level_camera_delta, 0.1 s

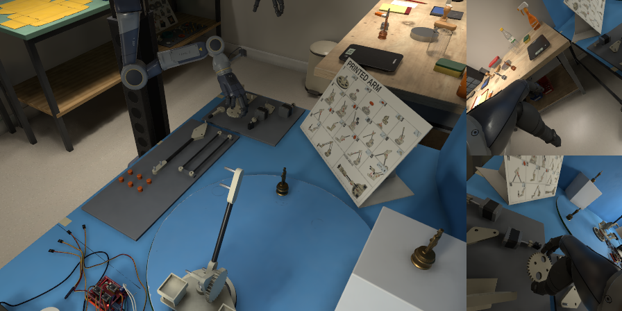R 8 751 1154, 1 100 -1, 55 -1 -84, 65, tips 15 4 124, 24 83 125, 6 86 125, -10 43 56, -22 42 51. L 145 564 1653, 0 100 0, -88 0 48, 96, tips 15 12 123, 21 -106 124, 4 -106 125, -13 -107 122, -28 -104 102. Base. Camera 816, 0 65 76, 100 1 0

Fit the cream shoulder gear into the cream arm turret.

R518469479500500500485t500508501i499492499m500500501r500500500l500500500 L500500499 B500500500
